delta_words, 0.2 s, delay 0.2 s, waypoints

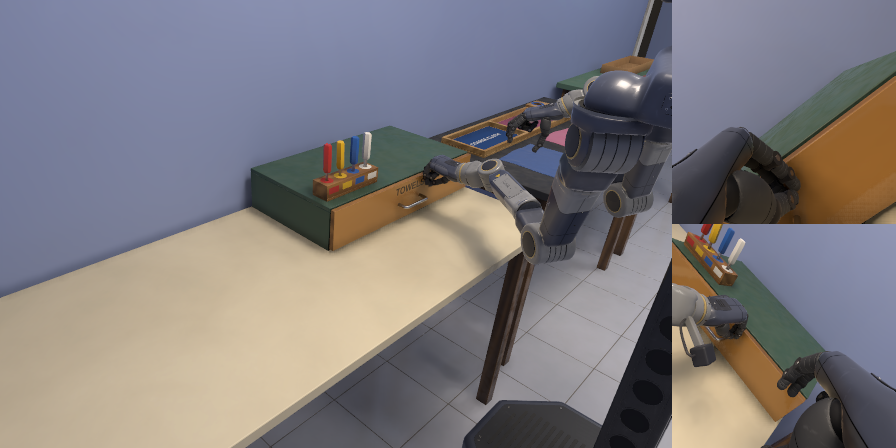R 572 524 1473, -22 97 9, -89 -24 38, 60, tips 15 9 125, 24 84 125, 7 84 125, -10 40 67, -21 39 60. L 312 652 1459, -39 81 44, 53 59 -61, 0, tips 16 -41 124, 24 -50 125, 5 -46 123, -10 -41 60, -21 -41 55. Base. Camera 1538, 2 49 87, 100 -4 0

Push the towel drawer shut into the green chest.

R right 0 tipaway 0 open 1t500500500i500501500m500500500r500500500l500500499 L right 10 up 2 near 11 tipaway 0t500501500i501497500m500492502r500500502l500500500 B500499500
